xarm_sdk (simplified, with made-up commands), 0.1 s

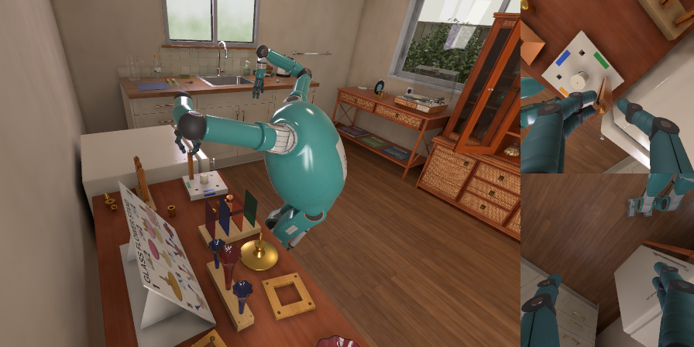R 324 -414 330, 0 0 -100, 0 100 0, 126, tips 0 -75 146, 12 74 147, -12 74 147. L 477 200 178, -3 -1 -100, 100 -5 -3, 29, tips 0 23 146, 12 -23 147, -12 -23 146. Base. Camera -101 1186 737, 20 -84 -51, -96 -27 8
right.set_servo_cartesian([323.9, -414.4, 329.8, 179.9, 0.1, 180.0])
right.set_gripper_position(850)
right.move_thumb(0.0, -74.9, 145.6)
right.move_index(11.5, 73.7, 146.7)
right.move_middle(-11.5, 73.7, 146.7)
left.set_servo_cartesian([477.2, 199.8, 178.1, -178.4, 0.5, 87.2])
left.set_gripper_position(196)
left.move_thumb(0.0, 23.3, 145.6)
left.move_index(11.5, -22.6, 146.6)
left.move_middle(-11.5, -23.1, 146.2)
base.move(0.0, 0.0, 0.0)

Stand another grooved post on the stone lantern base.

right.set_servo_cartesian([323.8, -414.5, 329.9, 179.9, 0.2, 180.0])
right.move_index(11.5, 73.6, 146.8)
right.move_middle(-11.5, 73.6, 146.8)
left.set_servo_cartesian([477.9, 201.6, 206.1, -178.4, 0.6, 87.2])
left.move_thumb(0.0, 23.4, 145.6)
left.move_index(11.5, -22.9, 146.6)
left.move_middle(-11.5, -23.6, 146.1)
base.move(-0.1, 0.1, 0.0)
